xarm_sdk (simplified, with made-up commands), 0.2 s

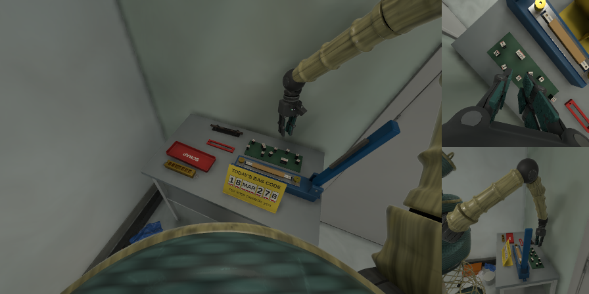R 711 -332 159, -22 -6 -97, -11 99 -4, 23. Base. Head -2 49. Camera 128 -4 731, 65 -3 -76, -4 -100 0
arm.set_servo_cartesian([710.6, -331.8, 159.0, -177.7, -13.0, -174.0])
arm.set_gripper_position(174)
base.move(0.0, 0.0, 0.0)
head.move(-2.3, 49.3)

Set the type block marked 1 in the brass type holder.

arm.set_servo_cartesian([704.8, -343.0, 143.5, -176.9, -16.3, -165.6])
head.move(-2.2, 49.3)
